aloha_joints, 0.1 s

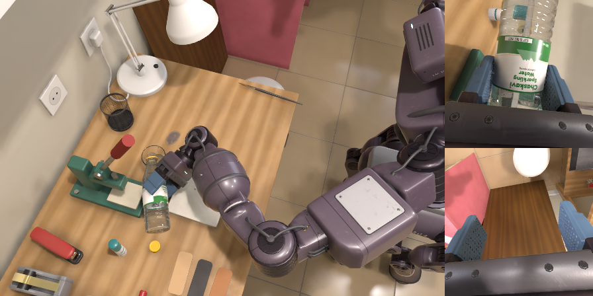R joints 43 118 13 109 120 -98 35, 599 -397 320, 0 0 -100, 0 100 0, 94. L joints 98 71 -70 95 13 -108 8, 826 412 112, 43 87 -26, 26 15 95, 59. Torso joints 78. Camera 545 699 1043, 15 -44 -89, -95 -31 -1
[1.711, 1.233, -1.223, 1.666, 0.225, -1.883, 0.146, 0.63, 0.749, 2.064, 0.233, 1.908, 2.086, -1.702, 0.609, 1.00, 0.078]

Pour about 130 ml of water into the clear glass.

[1.711, 1.230, -1.224, 1.664, 0.224, -1.883, 0.145, 0.58, 0.749, 2.064, 0.232, 1.908, 2.085, -1.702, 0.609, 1.00, 0.078]
